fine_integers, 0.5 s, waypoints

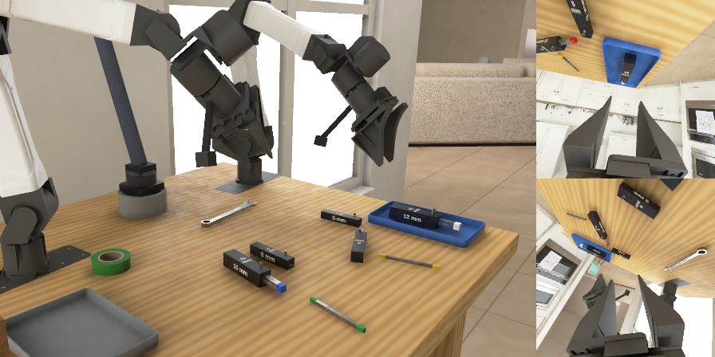R 315 -29 171, 19 68 -71, -82 -28 -49, 39. L 415 275 122, 71 -6 -70, 8 100 -1, 44. Camera 780 -692 380, -53 80 -29, 83 56 2
31467,-2873,17076,-20399,12109,2627,3905,41524,27528,12208,867,23404,-449,4381

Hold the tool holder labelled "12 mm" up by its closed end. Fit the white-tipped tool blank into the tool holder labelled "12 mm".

done
